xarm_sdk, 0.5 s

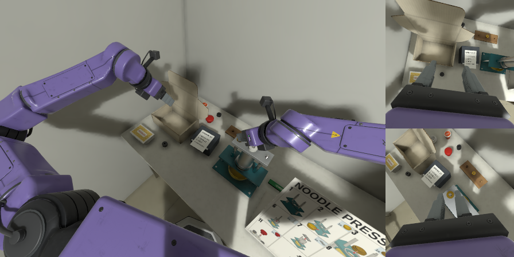R 461 -53 272, 44 32 -84, 60 -80 0, 28. L 500 276 323, 46 -20 -87, -39 -92 0, 64. Base. Camera 121 25 693, 58 20 -79, 33 -94 0
right.set_servo_cartesian([461.0, -52.8, 272.4, 179.7, -33.0, 37.0])
right.set_gripper_position(249)
left.set_servo_cartesian([500.4, 276.1, 323.5, 179.8, -30.1, -22.8])
left.set_gripper_position(577)
base.move(0.0, 0.0, 0.0)

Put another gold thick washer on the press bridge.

right.set_servo_cartesian([515.7, -143.6, 396.4, 174.3, -33.0, 19.6])
left.set_servo_cartesian([500.4, 276.0, 323.5, 179.9, -30.0, -22.9])
